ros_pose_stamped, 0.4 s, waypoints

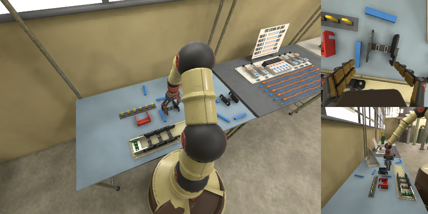R 466 -272 907, -1 0 -100, -5 -100 0, 122. Base. Camera 36 145 1732, 48 -35 -81, -59 -81 0
pose: {position: {x: 0.4665, y: -0.2719, z: 0.9067}, orientation: {x: -1.000, y: 0.024, z: 0.006, w: 0.001}}
gripper: {position: 0.1223}
base: {forward: 0.0000, left: 0.0000, turn_left: 0.000}

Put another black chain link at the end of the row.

pose: {position: {x: 0.5002, y: -0.3037, z: 0.8927}, orientation: {x: -0.993, y: 0.118, z: 0.002, w: 0.001}}
base: {forward: 0.0004, left: -0.0002, turn_left: 0.000}
